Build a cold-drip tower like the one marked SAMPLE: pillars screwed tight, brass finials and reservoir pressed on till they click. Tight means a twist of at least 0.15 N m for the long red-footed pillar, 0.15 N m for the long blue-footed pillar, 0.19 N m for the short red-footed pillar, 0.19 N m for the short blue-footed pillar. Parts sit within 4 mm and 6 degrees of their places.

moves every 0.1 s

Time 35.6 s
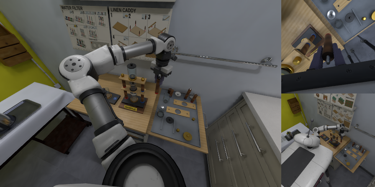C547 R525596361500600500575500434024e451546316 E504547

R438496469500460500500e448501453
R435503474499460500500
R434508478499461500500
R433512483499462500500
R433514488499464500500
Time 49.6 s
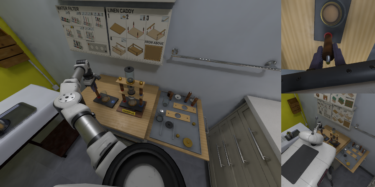C547 R405640392500600500487500401024e432577306 E504547

R500503500500557500500
R500503500500557500500
R500503500501554500500
R500503500501534500500
R500503500500512500500
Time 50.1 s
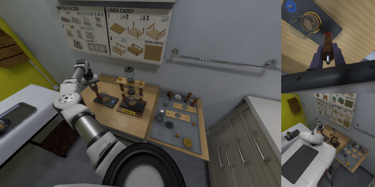C547 R405640392500600500413500451024e431577306 E504547

hold
hold
R500502500
R500500500500500500515
R500500500500500500510
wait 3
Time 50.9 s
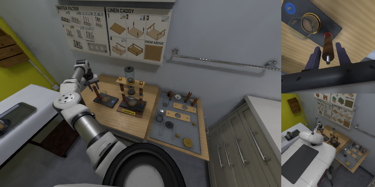C547 R405640392500600500412500452035e431577306 E504547

hold
R500500500500496500500
R500500500500476500500
R500500500500455500500
R500500500500445500500
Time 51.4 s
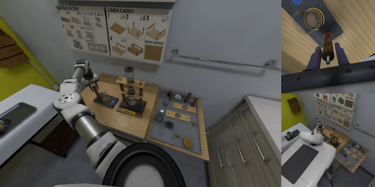C547 R405640392500600500434500425034e431577306 E504547

R500500500500443500500
R500500500500442500500
R500500500500443499500
R500500500500443499500
R500500500500443500500
